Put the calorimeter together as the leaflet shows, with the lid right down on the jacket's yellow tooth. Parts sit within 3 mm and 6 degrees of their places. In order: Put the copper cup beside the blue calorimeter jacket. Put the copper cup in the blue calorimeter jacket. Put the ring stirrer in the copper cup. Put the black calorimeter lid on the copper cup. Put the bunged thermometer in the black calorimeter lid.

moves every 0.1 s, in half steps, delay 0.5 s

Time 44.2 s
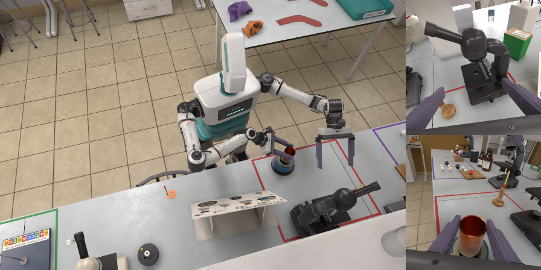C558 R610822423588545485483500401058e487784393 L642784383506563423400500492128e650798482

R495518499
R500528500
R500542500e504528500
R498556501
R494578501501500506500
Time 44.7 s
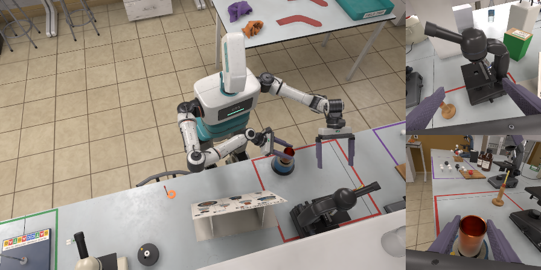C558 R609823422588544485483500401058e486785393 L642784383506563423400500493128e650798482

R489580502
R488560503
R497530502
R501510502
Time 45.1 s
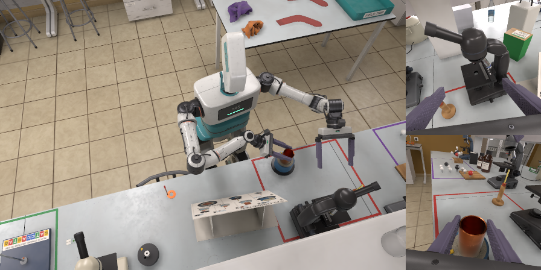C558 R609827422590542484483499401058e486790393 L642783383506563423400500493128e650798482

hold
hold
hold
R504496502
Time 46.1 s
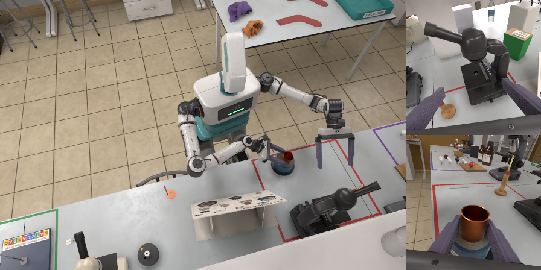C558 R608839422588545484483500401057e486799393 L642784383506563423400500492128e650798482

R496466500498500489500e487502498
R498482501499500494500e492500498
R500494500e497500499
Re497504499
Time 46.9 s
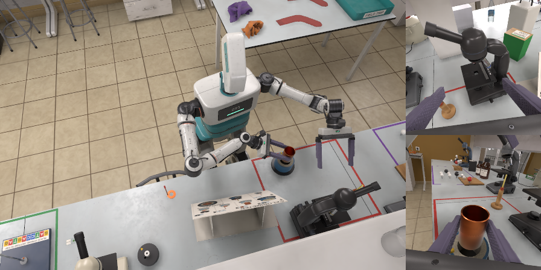C558 R607826422593534484483500401057e482796392 L642784383506563423400500493128e650798482

R444500484500492500500
R427500479500490500500e399522502
R417500475500488500500e382536513
R417502475500488500500e382528521
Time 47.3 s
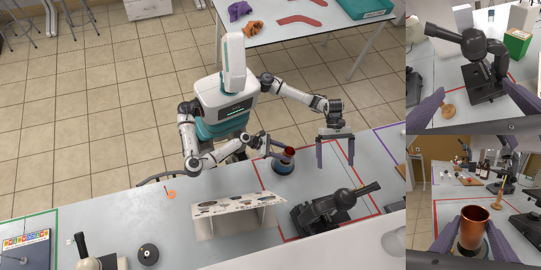C558 R608826422593534484483500401057e482797392 L642784383506563423400500492128e650798483

R424514478500490500500e395518528
R435530481500490500500
R457550486
R477562493500496500500e469552523
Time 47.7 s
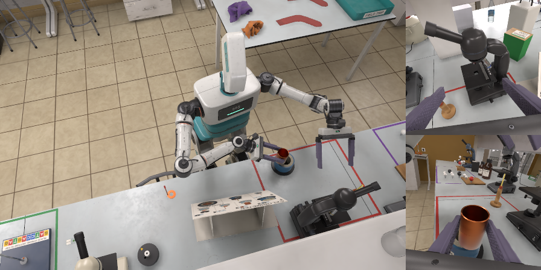C558 R597826419593534489488500401057e467798392 L642784383506563423400500493128e650798482

R492568498e486574523
R499564498e493572523
R500552500e498556520
R500538500e499540517
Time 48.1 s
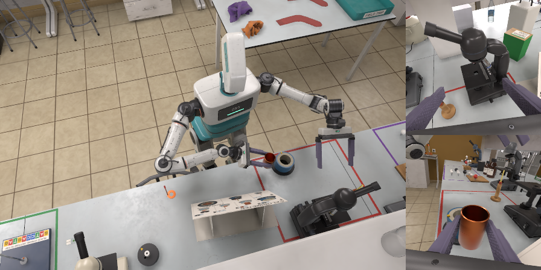C558 R580829414594534497497500400057e444802397 L642784383506563423400500493128e650798482

R500524500500502500500
R500516500500500500521
R500508500500500500500
hold
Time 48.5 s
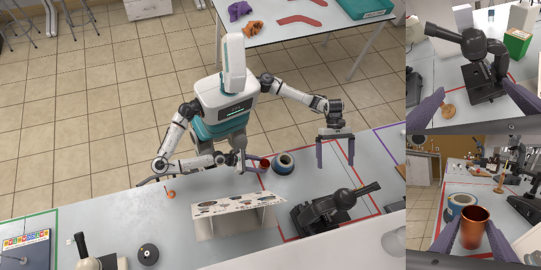C558 R577843413594534499499500400057e440815402 L642784383506563423400500493128e650798482

hold
hold
hold
hold
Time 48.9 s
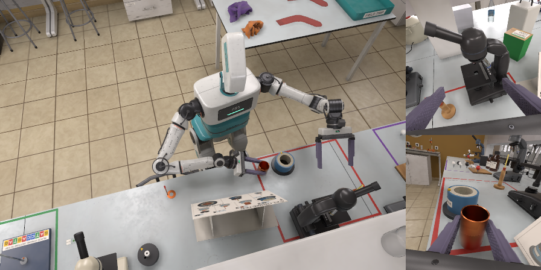C558 R577849413594534498498499400057e439821405 L642784383506563423400500493128e650798482

R501498502500500504500
R501494502501500509500
R503488501499500514500
R502486499501500521500
R502482499501500525500
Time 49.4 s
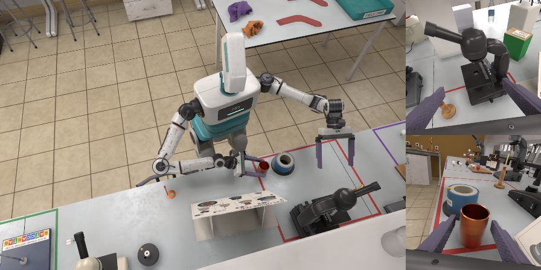C558 R577850413594534498498500400078e439822405 L642784383506563423400500492128e650798482

R500482500499500526500
R501482502501500525500
R501484502501500525500
R500488500500500519500
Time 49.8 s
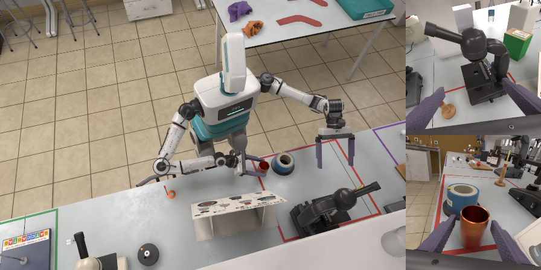C558 R577848413592540498498500400078e441818402 L642784383506563423400500492128e650798482

R500492500500500512500
hold
R500498500
hold
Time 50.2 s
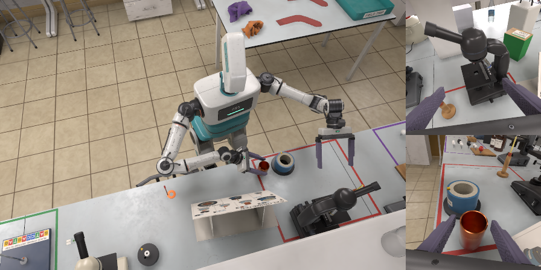C558 R577845413583556498498500400078e449807396 L642784383506563423400500492128e650798482

hold
R502500499
R503500498500500500474
R503500498
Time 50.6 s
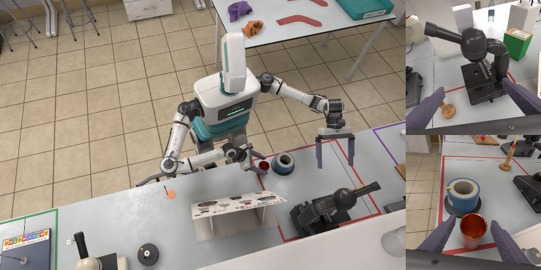C558 R577843413577564498498500400078e453802394 L642784383506563423400500492128e650798482

hold
hold
R500500500500500500492
hold
hold
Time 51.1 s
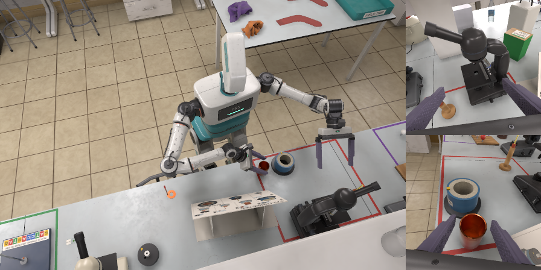C558 R578843413577564498498500400078e454802394 L642784383506563423400500492128e650798482

hold
R500488500
R503470501500502500500
R505442501500504500500
R508422502500506500500
R519412505500508500500e533448492 Le501500502
R533416508500510500500e549444492
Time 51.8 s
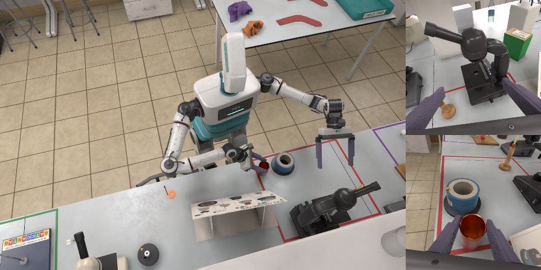C558 R578843413577564498498500400057e454802394 L642784383506563423400500492128e650798482

R556436516499514498500
R576458522499516498500
R586480528500514500500
R588494527501514497500
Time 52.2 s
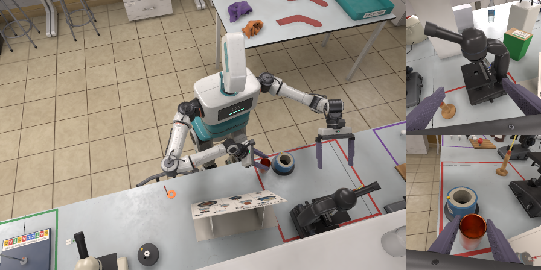C558 R579832413576565496495500400057e456796393 L642784383506563423400500492128e650798482

R574506523501512497500
R555514518499510498500
R531522509e536500509
R513524502e513508502 Le498508497
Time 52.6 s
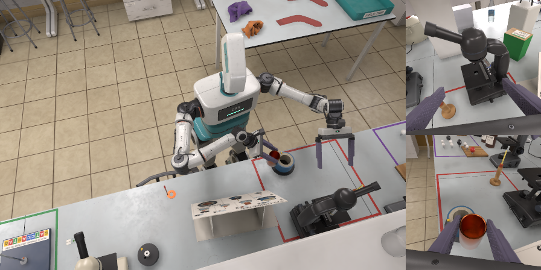C558 R590818416575565489485500401057e473786392 L642784383506563423400500492128e650798482

R502514499e499510498
hold
hold
hold
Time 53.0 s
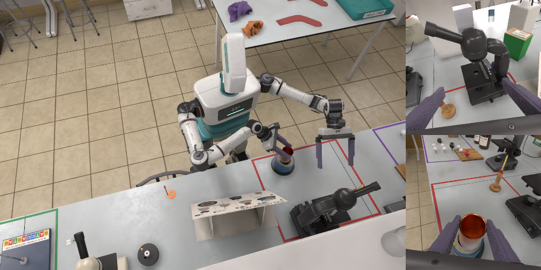C558 R606818422574564482476500403057e493785395 L642784383506563423400500492128e650798482

R500500500
R500504500
R501508502
R501510502
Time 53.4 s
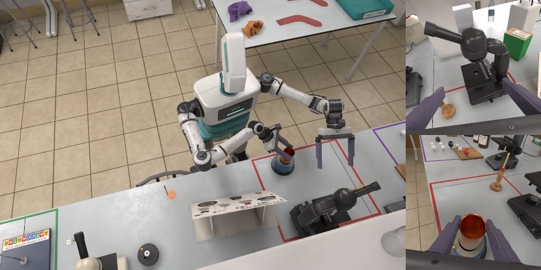C558 R608822422574564481476500403057e494786395 L642784383506563423400500492128e649799482

R498510501
R498510501
R500508500
R500508500
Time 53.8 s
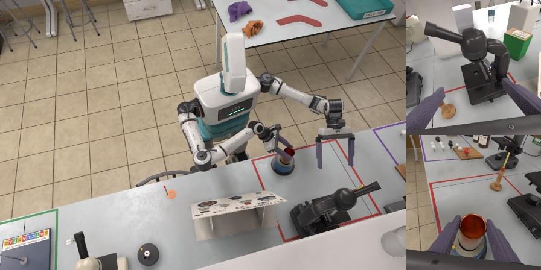C558 R608823422574564481476500403057e494786395 L642784383506563423400500492128e649799482

R500508500
hold
hold
hold
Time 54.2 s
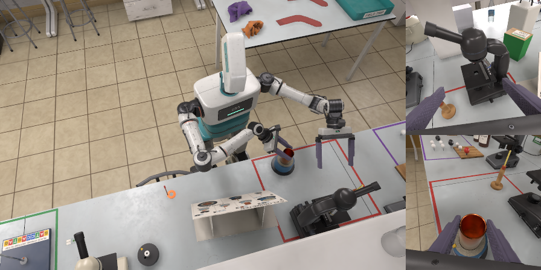C558 R608825422574564481476500403057e494788395 L642784383506563423400500492128e649799482

R500510500
R500522500
R500534500502502499500
R500540500
R500542500500500500500
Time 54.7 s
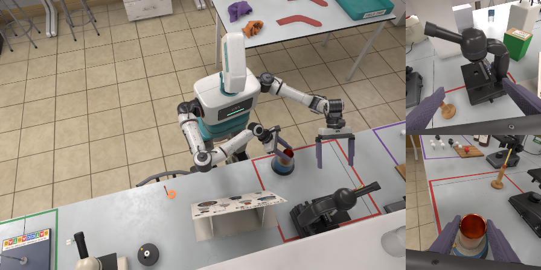C558 R608826422574564481476500403057e494789395 L642784383506563423400500492128e649799482

R497540499
R499528498e497508499
R500516500e500500500
R500506500e500502500
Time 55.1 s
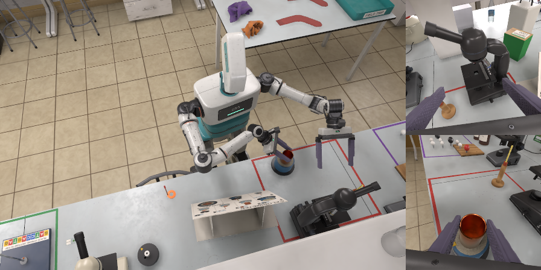C558 R608831422574564481475500403057e494792395 L642784383506563423400500492128e649799482

hold
hold
hold
R500502500501500502519
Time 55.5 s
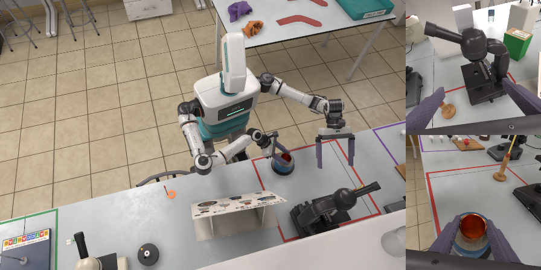C558 R608839422574564481475500403057e494796395 L642784383506563423400500492128e649799482

hold
hold
hold
hold
hold
